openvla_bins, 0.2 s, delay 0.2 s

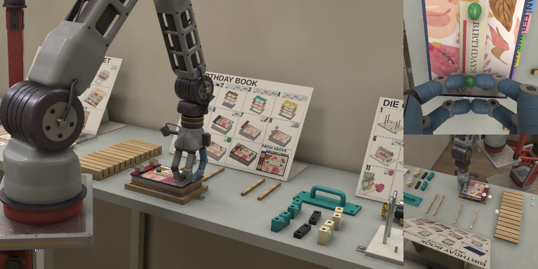R -34 121 1471, -6 96 27, 42 -23 88, 9, tips 19 -13 130, 18 12 130, -18 7 128, -18 -8 128. Base. Camera 557, 6 -96 -27

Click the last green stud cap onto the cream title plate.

128 128 128 128 128 128 24 128 128 128 128 129 128 128 129 128 128 127 128 128 128 128
